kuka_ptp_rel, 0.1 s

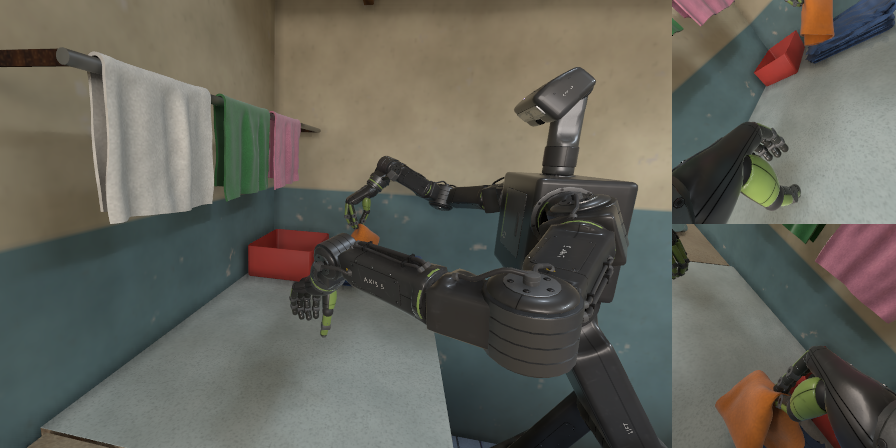R joints 74 56 -55 108 74 -78 25, 512 -222 254, -2 4 -100, 92 39 0, 2, tips 10 34 125, 21 49 125, 6 53 127, -13 48 122, -28 49 109. L joints 67 62 -71 100 94 -50 -21, 506 226 132, 5 -7 -100, -61 79 -8, 49, tips 14 -15 125, 21 -79 125, 4 -79 125, -13 -80 121, -28 -82 109. Torso joints 463. Base. Camera 324 858 487, 23 -95 -21, -97 -24 4

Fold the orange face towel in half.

R: PTP_REL {A1 1.42, A2 -1.75, A3 -0.75, A4 -2.41, A5 0.46, A6 -2.94, A7 0.15}
R: GRIP(0.0)
L: GRIP(49.4)
